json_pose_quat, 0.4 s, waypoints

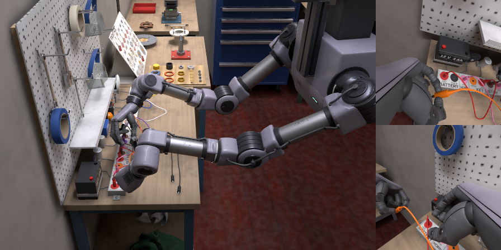R 684 -126 164, -8 59 -80, 95 28 11, 23, tips 15 28 125, 22 66 126, 5 66 125, -11 40 66, -27 38 60. L 674 6 117, -29 -72 -63, -86 -9 50, 1, tips 15 -34 108, 22 -56 109, 5 -45 63, -12 -43 56, -28 -40 51. Base. Camera 682 1027 1000, -16 -81 -56, -98 19 0
{"right": {"position": [0.684, -0.126, 0.164], "rotation": [0.214, -0.555, -0.770, -0.229], "gripper": 0.023, "thumb": [0.015, 0.028, 0.125], "index": [0.022, 0.066, 0.126], "middle": [0.005, 0.066, 0.125], "ring": [-0.011, 0.040, 0.066], "little": [-0.027, 0.038, 0.060]}, "left": {"position": [0.674, 0.006, 0.117], "rotation": [0.418, 0.731, -0.529, 0.103], "gripper": 0.001, "thumb": [0.015, -0.034, 0.108], "index": [0.022, -0.056, 0.109], "middle": [0.005, -0.045, 0.063], "ring": [-0.012, -0.043, 0.056], "little": [-0.028, -0.040, 0.051]}, "base": [0.000, 0.000, 0.000]}

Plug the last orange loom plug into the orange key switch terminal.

{"right": {"position": [0.687, -0.036, 0.171], "rotation": [0.261, -0.454, -0.800, -0.293], "index": [0.022, 0.065, 0.125], "middle": [0.005, 0.066, 0.126]}, "left": {"gripper": 0.000, "thumb": [0.017, -0.041, 0.105], "index": [0.022, -0.050, 0.106], "middle": [0.005, -0.044, 0.064], "little": [-0.027, -0.040, 0.051]}}
